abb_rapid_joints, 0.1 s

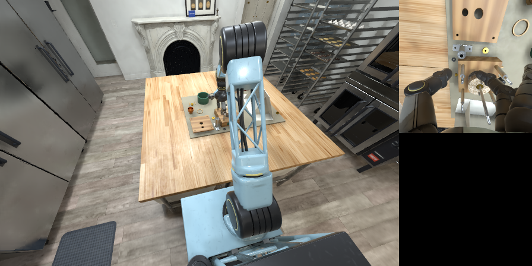R joints 2 38 -12 93 5 48 -16, 769 -152 1112, 1 -7 -100, 100 3 1, 53, tips 0 -42 176, 30 124 157, 0 34 178, -30 123 158. Torso joints 648. Base. Camera 14 187 1794, 62 -14 -77, -22 -98 0
MoveAbsJ [1.8,38.4,-12.5,92.8,5.1,48.0,-16.4], vmax, fine, tool0;
g_MoveTo 53.3;
Set_thumb [0.0,-42.5,176.0];
Set_index [30.3,124.3,157.1];
Set_middle [0.0,34.1,178.2];
Set_ring [-30.3,123.5,158.2];
Set_torso [647.8];
Set_base [0.0,0.0,0.0];

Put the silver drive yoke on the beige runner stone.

MoveAbsJ [4.4,39.4,-9.2,95.0,8.2,46.2,-19.7], vmax, fine, tool0;
g_MoveTo 39.0;
Set_thumb [0.0,-36.5,175.0];
Set_index [30.3,122.3,159.1];
Set_middle [0.0,21.1,175.2];
Set_ring [-30.3,122.5,158.2];
Set_base [0.2,0.0,0.0];
